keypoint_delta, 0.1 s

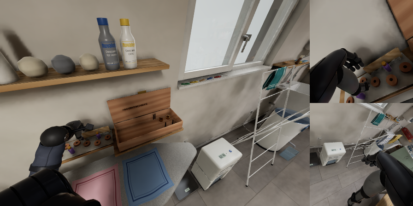R 584 139 -55, 0 100 0, 44 0 90, 96, tips 15 -12 123, 21 106 124, 4 106 125, -13 107 122, -28 104 102. L -404 468 379, -11 97 23, 42 25 -87, 41, tips 15 -19 124, 21 -75 125, 4 -75 125, -12 -76 122, -28 -78 109. Base. Head 26 34. Camera 1580, 0 56 83, 100 0 0

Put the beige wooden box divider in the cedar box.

R500500500 L502501502496499506500501498t500498500i500501500m500500500r500501500l500501500 E500500
